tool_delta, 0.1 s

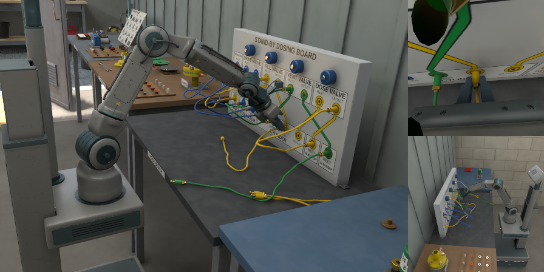R 304 500 1373, 61 74 28, 41 1 -91, 15. Base. Camera 604, 2 37 93, 100 -4 0

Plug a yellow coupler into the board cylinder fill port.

R500500501500500500515 B500500500
